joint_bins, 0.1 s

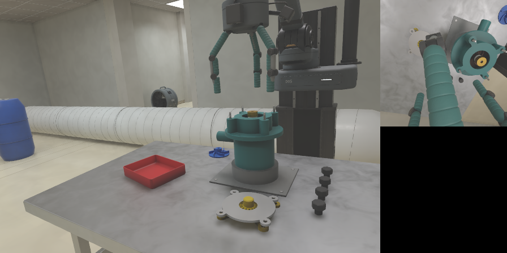R joints -3 7 32 79 -23 81 2, 631 -19 1035, 1 0 -100, -49 -87 0, 128. Torso joints 777. Camera 1204 192 1104, -81 -54 -23, -54 84 -9

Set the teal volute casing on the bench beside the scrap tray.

128 133 113 157 134 111 130 254 128
